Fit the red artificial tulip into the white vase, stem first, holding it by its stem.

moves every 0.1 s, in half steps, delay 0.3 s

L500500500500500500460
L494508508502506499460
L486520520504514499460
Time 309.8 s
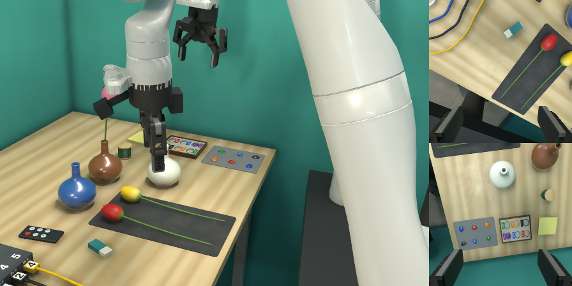C524 R494576547494600498410495543085e567479513 L478592438505600508472493596085e522485376

L474536534508522497500
L461548547509528497460
L455560553511532496460
L452570558513536496461
L452574557514536497500
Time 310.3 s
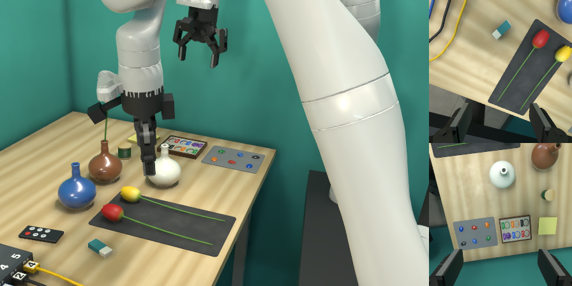C524 R494576547494600498410495543085e567479513 L474598444507599511484490598062e517488378

L457582555512536498500
L468584549511534496500
L477584544511532496500
L487576532510526499500
L499562523508518499500
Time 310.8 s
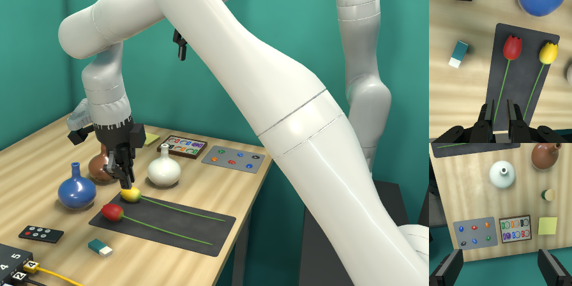C524 R494576547494600498410495543085e567479513 L461618459516597518517479596015e495506387

L504540513
L501516504503502501500
L501500502
hold
hold
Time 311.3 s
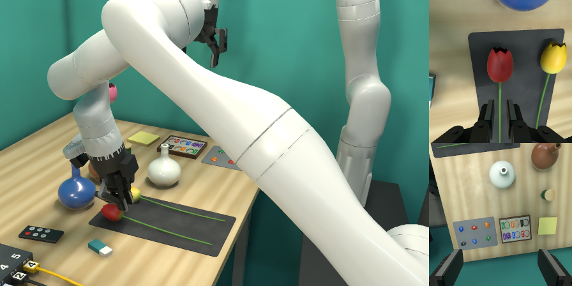C524 R494576547494600498410495543085e567479513 L459635466521595521533473590015e483522392

L503510501
L506526504e501508515
L509538508
L509536508
L506530506
L508526506500500500485
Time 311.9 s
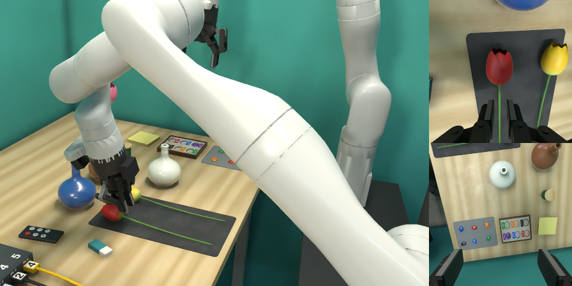C524 R494576547494600498410495543085e567479513 L460637466521595522533472590015e483523393

L506518504
L501510504
hold
L500504500
hold
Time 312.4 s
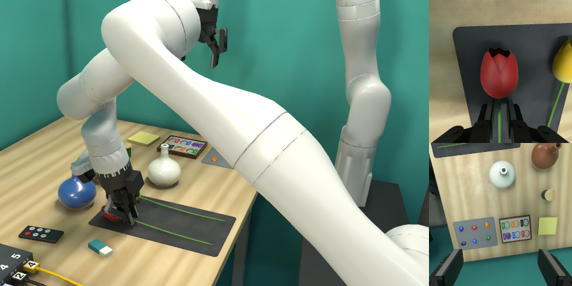C524 R494576547494600498410495543085e567479513 L462645468521595521533472590015e482526396

hold
L501478502501500502500
L502450506504502505500
L503420514511504515500
L503414516515508525500
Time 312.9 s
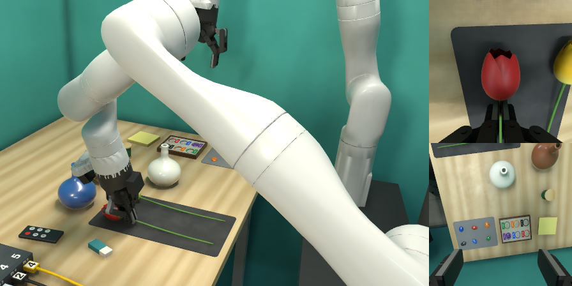C524 R494576547494600498410495543085e567479513 L462645468521595521533472590003e482527396

L505410520518508528500
L506408525520508529500
L507410527521510531500
L511412532521510531500
L512414536521508531500
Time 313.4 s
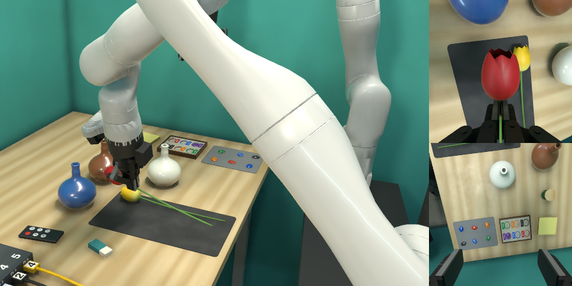C524 R494576547494600498410495543085e567479513 L463624473504594533544469584003e492510389

L513418538521508531500
L511422539521508531500
L512426540520508529500
L515430544520510529500
L515434544521510531500
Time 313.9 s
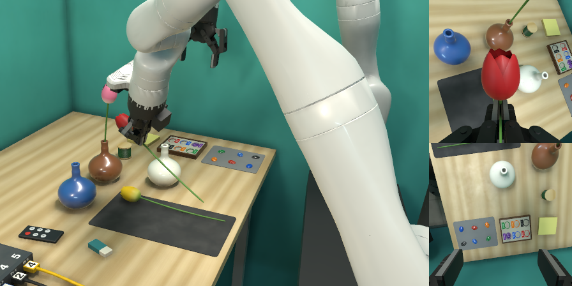C524 R494576547494600498410496543085e567479513 L466600482481584551560469573003e508494381

L513440544523508530500
L515442545523508530500
L515448545521508531500
L515452545521508531500
L515462544521508531500
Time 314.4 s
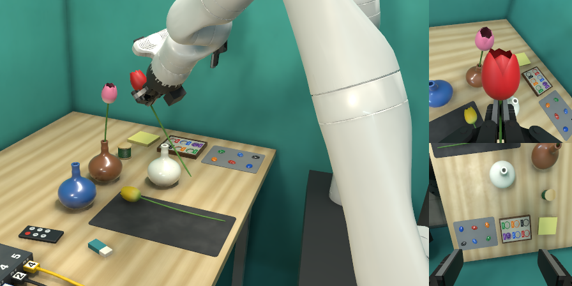C524 R494576547494600498410495543085e567479513 L469582494465564569574474562003e523486380

L514466542521508531500e560510560
L512474540520506529500e551518563
L511480539520506529500e539526565
L510488535520506527500e532532569
L509494533517506526500e529538573
